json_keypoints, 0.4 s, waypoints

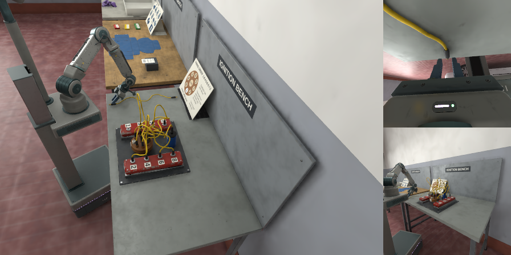R 335 53 38, -60 25 -76, -40 -92 1, 24. Base. Camera -189 -1344 1210, 50 50 -71, 76 -64 9
{"arm": {"points": [406.3, 22.5, 129.8, 343.6, 73.2, 38.2, 326.1, 33.1, 38.5]}, "base": [0.0, 0.0, 0.000]}

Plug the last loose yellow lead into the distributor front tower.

{"arm": {"points": [406.4, 23.7, 104.2, 341.7, 74.2, 14.0, 324.6, 33.9, 14.4]}, "base": [-0.7, 0.0, -0.001]}
